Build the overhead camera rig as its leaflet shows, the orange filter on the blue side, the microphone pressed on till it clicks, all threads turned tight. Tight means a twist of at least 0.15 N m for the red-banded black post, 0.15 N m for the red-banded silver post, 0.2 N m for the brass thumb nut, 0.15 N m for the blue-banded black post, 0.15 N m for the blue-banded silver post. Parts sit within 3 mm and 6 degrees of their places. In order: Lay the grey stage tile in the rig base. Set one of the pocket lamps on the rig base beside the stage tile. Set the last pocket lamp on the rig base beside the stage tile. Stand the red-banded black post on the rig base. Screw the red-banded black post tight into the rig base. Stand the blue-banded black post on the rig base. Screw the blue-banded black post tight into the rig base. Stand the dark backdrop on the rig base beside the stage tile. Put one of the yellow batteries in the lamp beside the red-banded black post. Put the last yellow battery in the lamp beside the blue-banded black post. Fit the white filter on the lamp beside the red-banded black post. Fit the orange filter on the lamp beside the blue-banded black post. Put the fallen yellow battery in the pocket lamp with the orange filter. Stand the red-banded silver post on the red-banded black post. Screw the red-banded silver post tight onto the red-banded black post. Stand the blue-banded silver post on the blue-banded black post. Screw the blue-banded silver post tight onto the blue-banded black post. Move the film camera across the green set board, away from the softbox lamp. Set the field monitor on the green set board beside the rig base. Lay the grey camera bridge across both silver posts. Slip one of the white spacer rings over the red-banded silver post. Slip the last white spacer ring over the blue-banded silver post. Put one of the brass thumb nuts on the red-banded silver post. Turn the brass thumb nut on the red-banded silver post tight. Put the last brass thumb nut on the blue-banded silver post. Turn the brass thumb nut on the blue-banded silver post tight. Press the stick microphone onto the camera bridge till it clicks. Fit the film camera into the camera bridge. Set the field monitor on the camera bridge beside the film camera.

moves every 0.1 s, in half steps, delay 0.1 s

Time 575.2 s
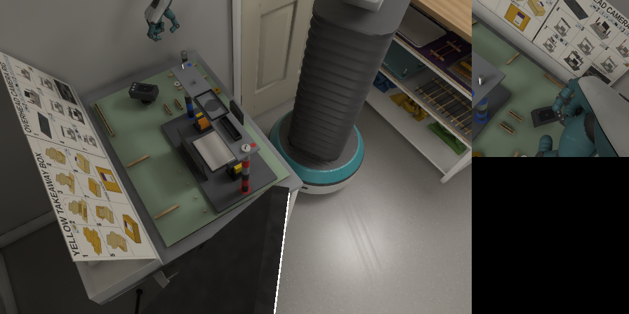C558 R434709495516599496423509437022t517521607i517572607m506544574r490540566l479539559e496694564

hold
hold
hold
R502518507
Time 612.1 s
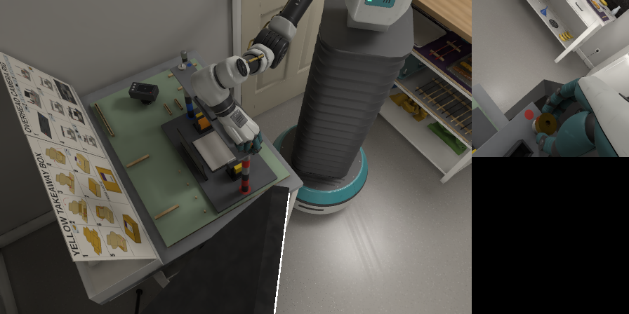C558 R501713386501600500580499440024t515528624i523568625m506566624r490540563l479539557e521690460

R503496502500532500500i500494499r500500497l500500498
R503496502500564500500m500495498r500500497l500500498
R503496502502594501500
R503498502502612501500r500501497l500501498
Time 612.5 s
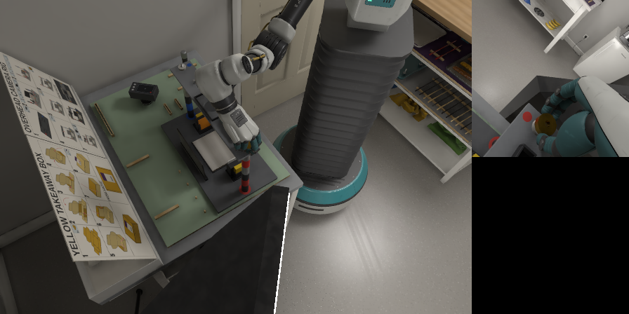C558 R501712386501600500564500424024t514527624i524566625m507565625r490540560l479540554e521696464

R504498501500618500500
R504496501499620502500
R503496500500618500500t503511497r499501499l500501499
R503496500500618500500
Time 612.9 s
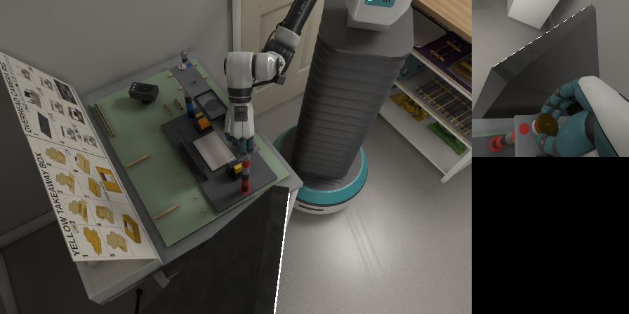C558 R501712386500600500491500400024t514527624i524566625m507566625r490541557l479541552e530709469

R503498500502620501500
R504496501502622501500t502512497r500502499l500500499
R503496500502620501500
R503496500502610501500
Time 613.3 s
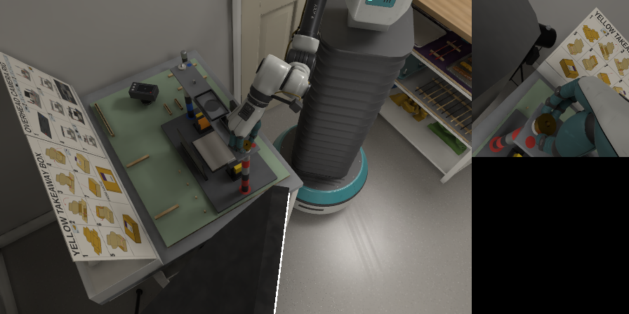C558 R501712386501600499421500439024t515527624i524566625m507565625r490542556l478542551e548710461

R503496500502594501500t503511498m499496499
R502496501502540501500t502505499i499498499m500498499
R502496501503476500500t501500500i500501500m500501500
R502496501503422500500t500498500i500503500m501503500
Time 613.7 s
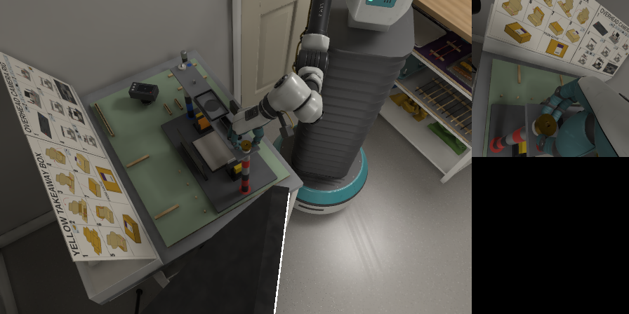C558 R501712386499600499400499494024t514526624i524566625m506565625r490543556l478542551e553702453

R502496501500394500500t500497500i500504500m500504500
R503498502500382500500i500503500
R503496502500380500500i500501500
R502496501500380500500
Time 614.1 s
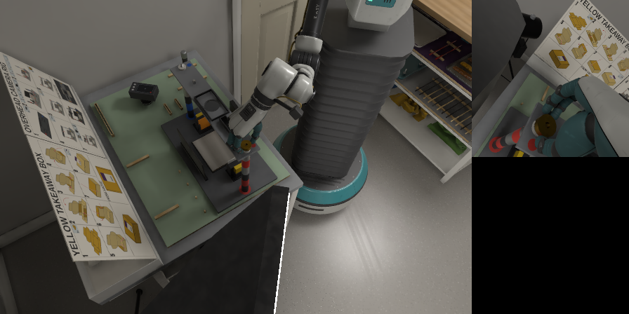C558 R501713386500600500424500436031t515523624i524570625m506569625r490543556l478542551e547710461

R503496500500380500500m500501500r500500503l501498502
R503498502500382500500i500501500r500498506l501498505
R505496504498380499500r500496505l500499504
R503496502500380497500r500498505l500500502
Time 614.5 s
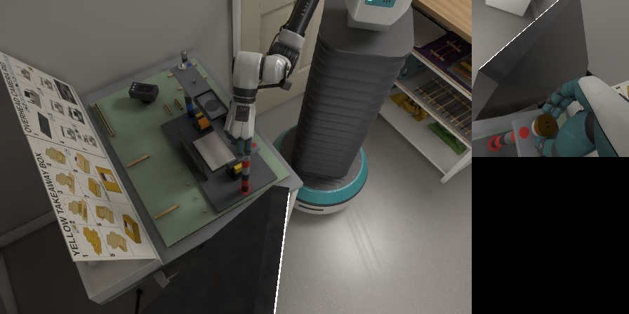C558 R501713386499600500495500400032t515523624i524570625m506570625r490543559l479540553e530709468

R502494501500382497500r500499504l500500502
R504494501500398497500t500506500i500496500m500496500r500500504l501499504
R506496502500428497500l501499504
Ri500496500m500496500
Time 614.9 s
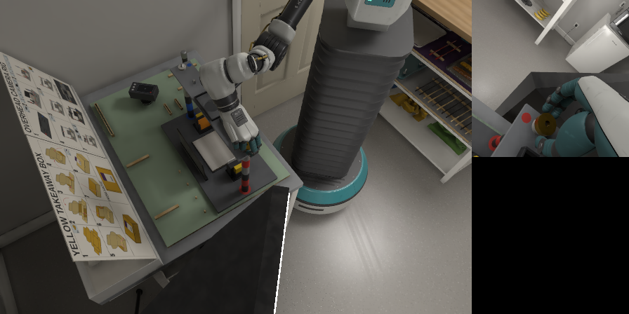C558 R501713386500600500567500426030t515524624i524570625m506569625r490540565l478539557e521695463

R505496504500504500500t500502499i500501500m500501500
R504496505500546500500t501507498i499499499m500499499r500500499l500501499
R502498504500582500500t501511497i499497499m500497499r500500497l500500497
R503498502500608500500t502512497i499496499m500496499l501500497
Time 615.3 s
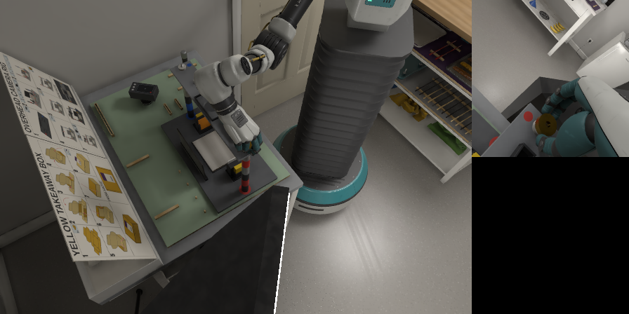C558 R501713386500600500569500428026t514526624i524568625m506567625r490540566l479539559e521695463

R506496502500618500500t502512497i500495499m500495498r500500497l501501497
R507496500500620500500r500500497
R506496499502620501500r500500497l500500498
R504496498502618501500i499495499r500500497l500500498
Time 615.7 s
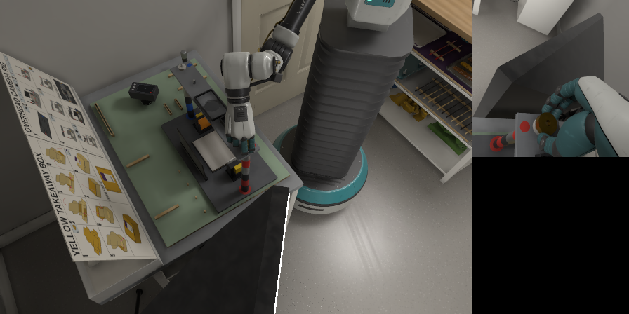C558 R501713386501600500499500400024t513528624i524567625m506567624r490540562l479540555e528709469

R503496500502618501500l500500498
R503496500502622501500r500501497l500501498
R503496500502622501500
R503496500503616502500
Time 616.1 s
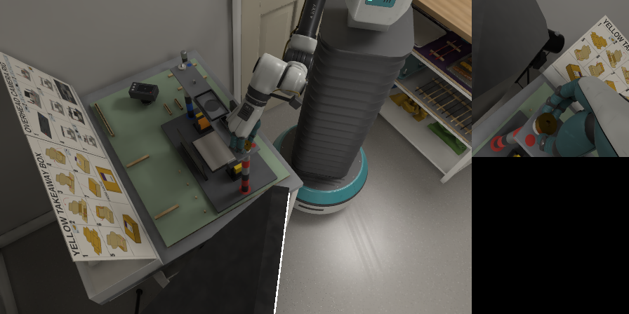C558 R501713386501600499427500432024t513528624i524567625m506566624r490540559l479540553e546710462

R502496501503602502500t503512497r500501499l500501499
R502494501503566502500t502507499i500497500m500497500
R502494501502502501500t500501500i500499500m500499500r500499500l500500501
R502496501500442500500t500498500i500502500m500502500r500499501l500499501
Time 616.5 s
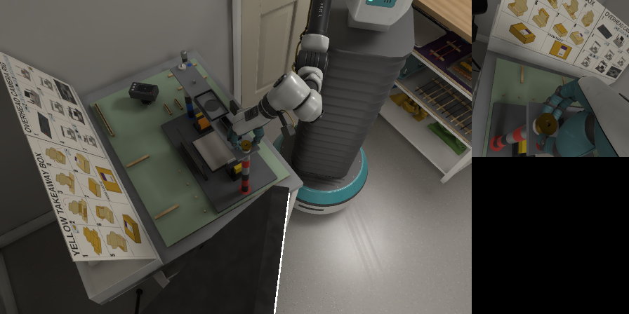C558 R502713386500600500400500493024t513527624i524567625m507566624r490541557l478541551e553702453

R502496504500404500500t500498500i500503500m500503500
R502496504500386500500m500502500
R503496502499378502500i500501500
R503496500499380502500i500499500
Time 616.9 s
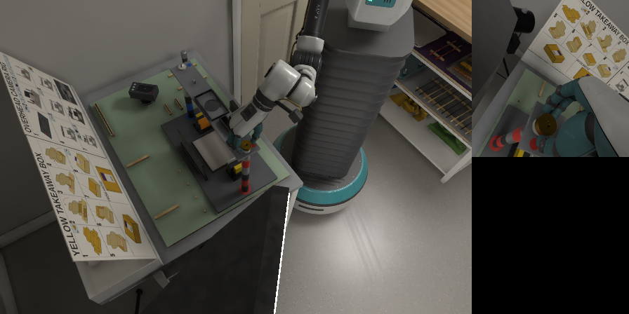C558 R501713386500600500418500442029t513525624i524569625m506569625r490540558l478541552e548709460

R503496500500382500500t500499500
R503496502500382500500t501499500i500501500m500501500r500500502l501499502
R503496502500380497500r500501505l501498503
R503496502500380497500t501499500l501499505
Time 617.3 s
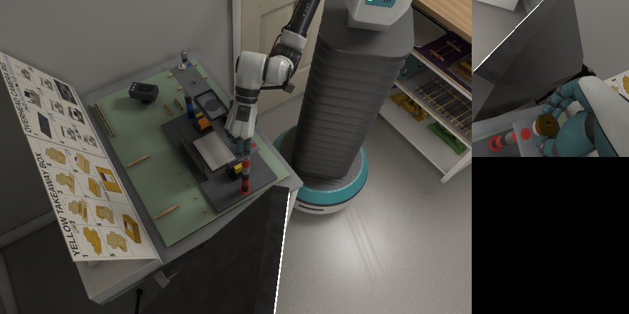C558 R501713386499600500487500401030t513524624i524569625m506569625r490540558l478540553e532710468

R503494502500382497500r500500504l500500504
R503494502498390499500t501505500i500496500m500496500r500499504l500500504
R503494502498416499500
R503494502498444499500i500496500
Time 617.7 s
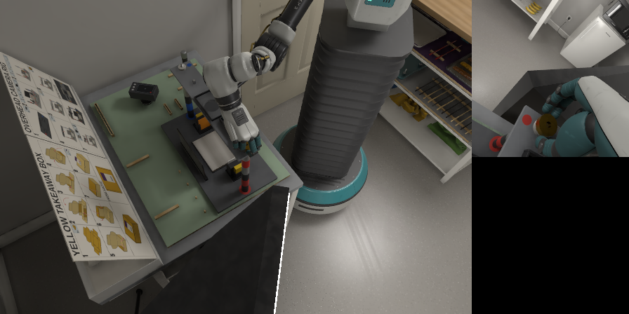C558 R502713386500600500562500422030t514524624i524569625m506569625r491540564l479539558e521697465

R503496502500474500500i500501500m500501500
R503496502t499508498i499499499m500498499r499501498l500501498
Rt499513497i499496499m500496499r500500497l501500497
Rm500495498r500500497l501500497
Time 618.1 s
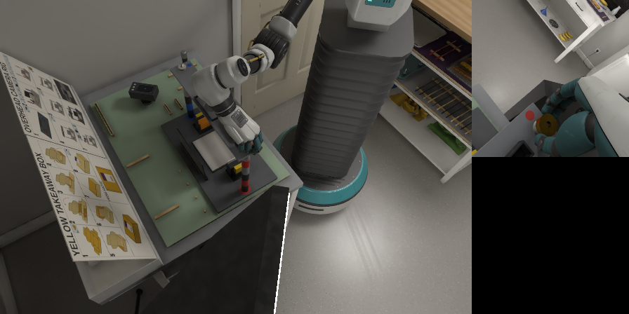C558 R501713386500600500580500440026t516526625i524567625m506568625r490540565l479539559e521691461

Rt499512497i500495499m500494498r500500497l501500497
Rt499512497r500500497
R504496501500504500500r500500497l500500498
R504496501500516500500r500500497l500500498
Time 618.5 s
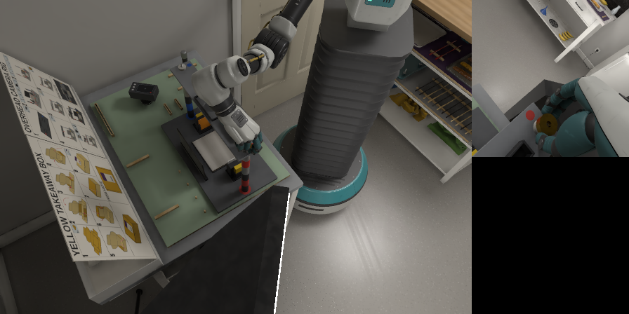C558 R501713386500600500580500439024t516527624i524566625m507567625r490540561l479539555e521691461

R502496501500538500500
R502496501500570500500r500501498l500501498
R502498501500600500500
R504498501500616500500
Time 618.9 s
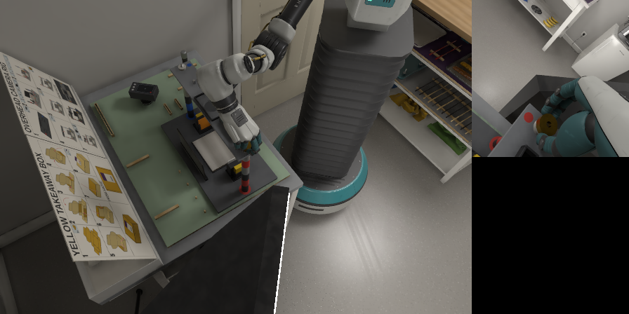C558 R501713386500600500562500422024t515527624i524566625m507567625r491540558l479540553e521697465

R503496500500620500500m499494498r499501498l500501499
R503496500500618500500
R502496501502618501500
R502498501502618501500t502513496r500502499l500501499
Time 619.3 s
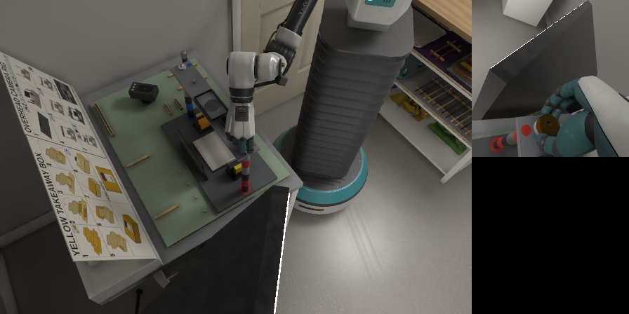C558 R502713386501600500487500401024t514527624i524565625m506567625r490541556l478541552e531710468

R502498501502622501500
R500496503502622501500
R500496503503620502500
R500496503503608502500
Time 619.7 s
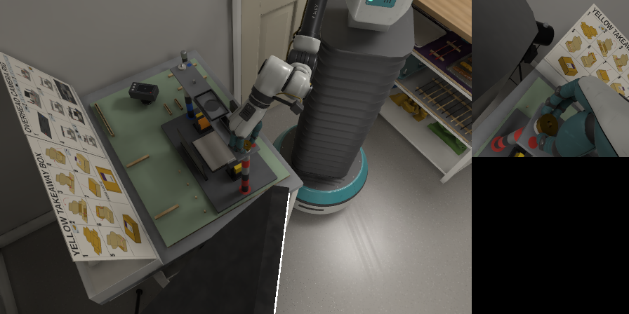C558 R502713386501600499418500442024t514528624i524566625m506567625r490543556l478542551e548710460

R500496503502586501500t501510498m500495499
R502496504502526501500t500504500i500499500m500498500
R502496504500464500500t500499500i500501500m500501500
R501496506500414500500t500498500i500503500m500503500
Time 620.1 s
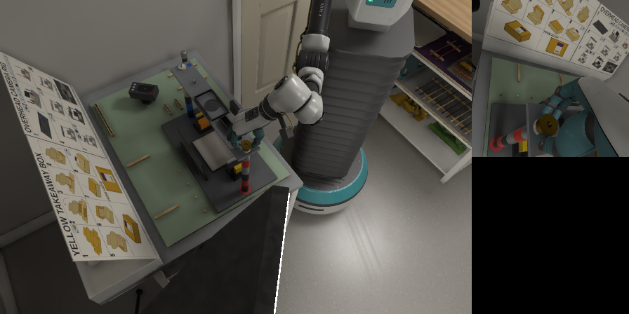C558 R502713386500600500400500493025t515527624i524566625m506567625r490543556l478542551e553702453

R502496504500392500500
R502496501499380502500m500501500
R503496500497378500500
R504496501498380499500
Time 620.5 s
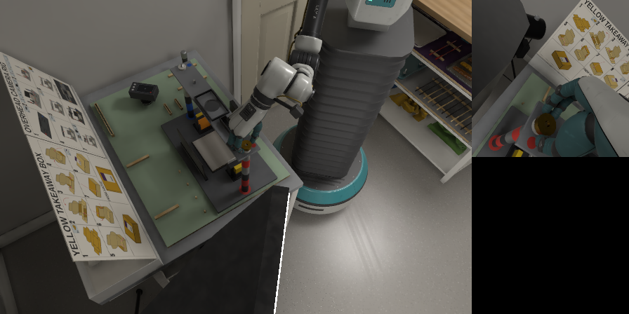C558 R501713386500600501426500433029t515525624i524569625m506570625r490543556l478542551e547710461

R504496501498382499500
R504496501500380500500t500499500
R504494501498378499500r500499502l500499501
R503494502500380497500i500501500m500501500
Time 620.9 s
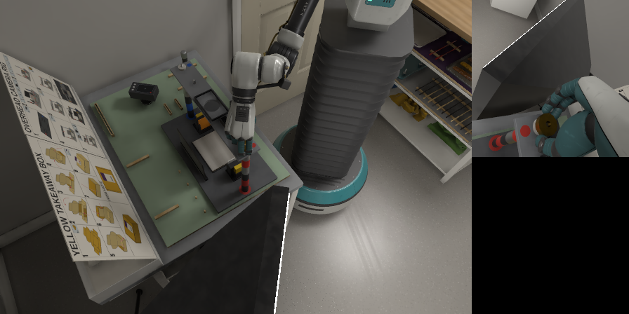C558 R501713386499600501499501400030t515524624i524569625m506570625r490543556l478542551e529709469

R503494502500384497500t500503500i500500501m500498501r500498507l501498506
R504494501497404498500t500505500i500497501m500496501r500498509l501498508
R504494501497434498500
R503496502498476499500t500504499i499499499m500499499
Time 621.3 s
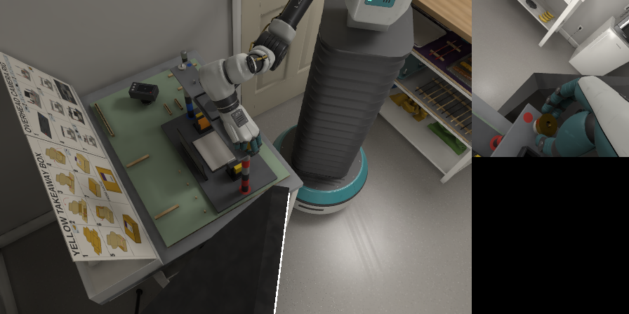C558 R501713386500600500569500428028t515526625i524568626m506568626r490541563l479539556e521695463

R503496502500512500500t500508498i499498499m500497498r500500499l500500499
R502498501502554501500t500513496i499496498m500495497r500500497l501500497
R502496501500588500500
R504496501500610500500t501512497i499495499m500494498r500500497l501501497
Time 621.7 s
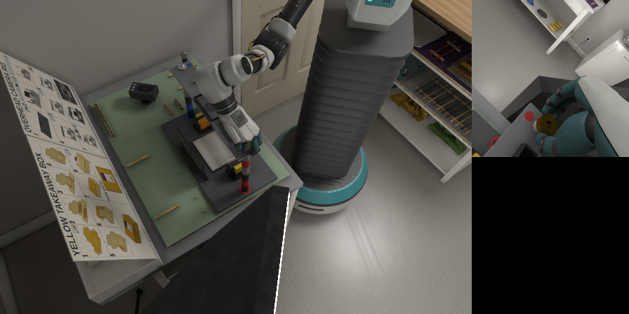C558 R501713386500600500567500426024t515528624i523566625m506567625r490540564l479539558e521696464

R504496501499618502500r500500497
R503496500500620500500r500500497l500500498
R503496500500618500500r500500497l500500498
R503496500502618501500
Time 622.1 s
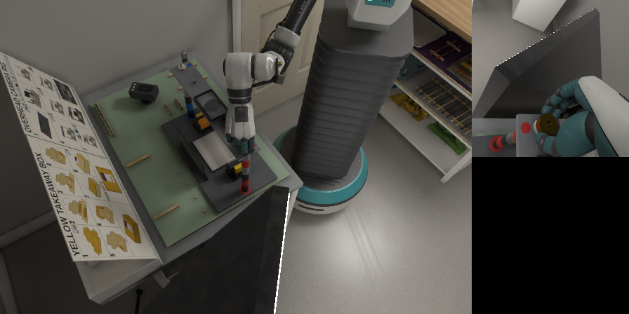C558 R501713386500600500495500400024t515528624i523566625m507567625r490540561l479540555e530709469

R502496501502620501500r500501497l500501498
R502496501502620501500
R502496501502622501500
R502496501502614501500r499501499l500501499
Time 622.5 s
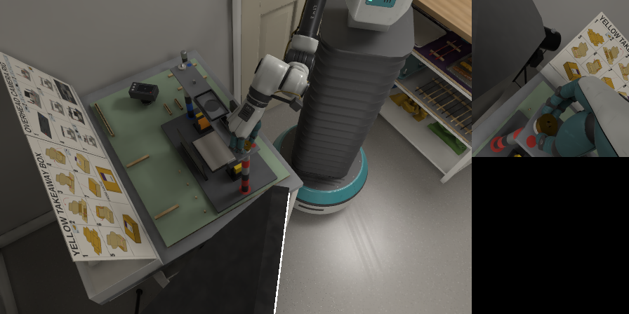C558 R502713386501600499424500435024t515528624i523566625m507567625r490541557l479541552e547710462

R502496501502598501500
Rt500506498i500498499m500497499
R502494504502490501500t501500500i500501500m500499500r501499500l500499501
R502496504500432500500t501498500i500502500m500502500
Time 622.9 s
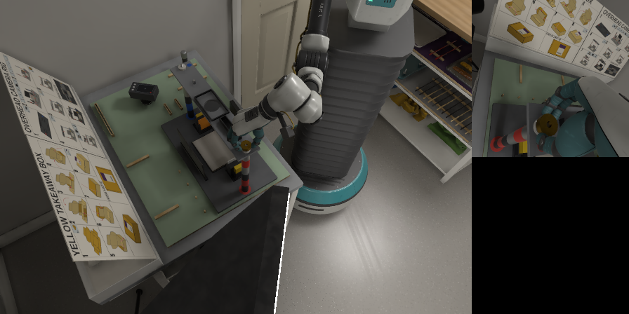C558 R502713386500600500400500494024t515527624i523566625m507567625r490542557l478542551e553702453

R502496504500398500500t500497500i500503500m500504500
R503496502500384500500m500503500
R502496501500378500500i500501500
R503496500499378502500i500501500r500499502l501500502
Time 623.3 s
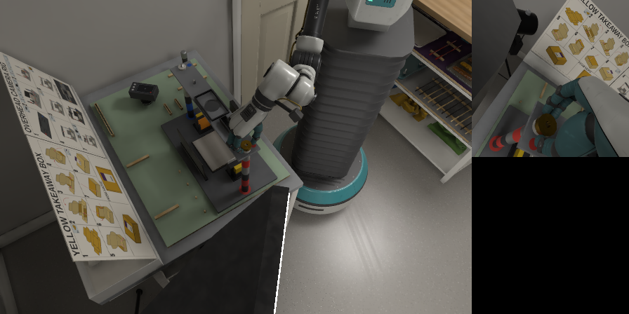C558 R501713386500600500415500448030t516524624i523568625m507570625r491541557l478541552e548710461

R504496501497378500500r499501505l500500502
R506496502498378499500r499501505l501498503
R503494502500378497500r500500504l501498503
R503494502498380499500i500501500r500499503l501499503
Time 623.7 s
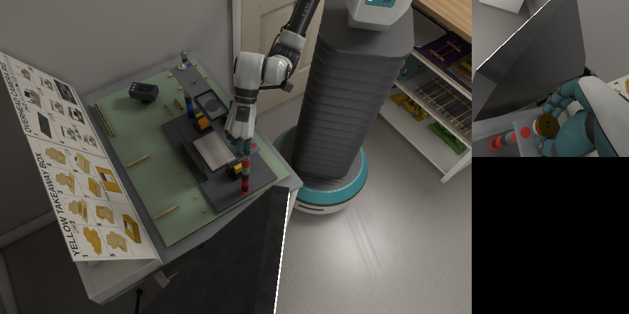C558 R501713386499600500491500400032t515523624i523570625m507570625r490541561l478540554e531710468

R504494501498382499500r500499503
R504494501498394499500t500504500i500497500m500495500r500500503l500500503
R504492501500420497500
R505494504498450499500t500504500i500497501
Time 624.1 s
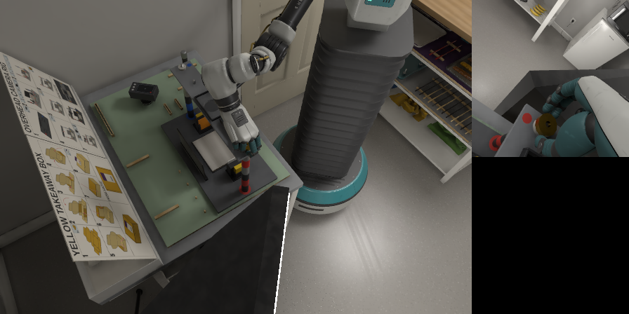C558 R501713386499600500564501423030t515524624i523570625m507569625r490540565l479539558e521696464

R505496504498478499500t499499500i500497501m500501500
Rt499504499i500501500m500498499
Rt500509498i500499499m500496499r500500498l500501498
Rt500513497i499497498m499493498r500500497l501500497
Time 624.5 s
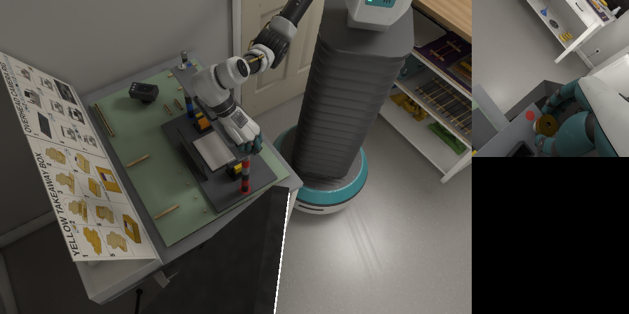C558 R502713386501600500580499440027t516525624i523567626m507567625r490540566l479539559e521691460

Rl501500497
R504496501500512500500t500512497i500496499m500492497r500500497l501500497
R504496501500530500500r500500497
R502496501502562501500m500493498r500500497l500500498
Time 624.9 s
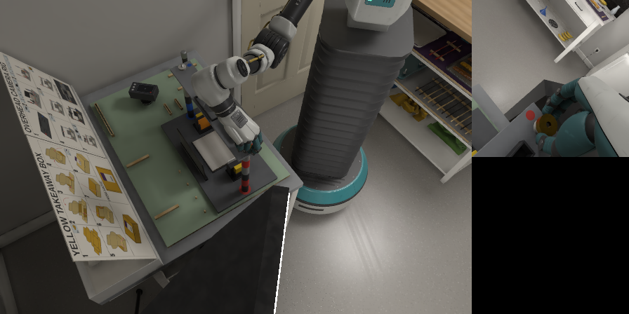C558 R502713386501600500578499438024t516527624i523566624m506566625r490540563l479539556e521691461

R502496501502592501500r500500497l500500498
R503496502499612502500
R503496502499618502500r500501497l500501498
R503496500500620500500
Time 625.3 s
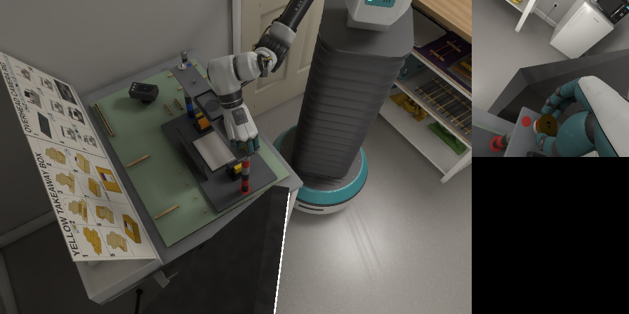C558 R501713386500600500533500406024t515527624i524566624m507566625r491540559l479539553e523704468

R503496500500618500500
R502496501500618500500t501512497m499492497r499501499l500501499
R502496501502618501500
R502496501503622500500
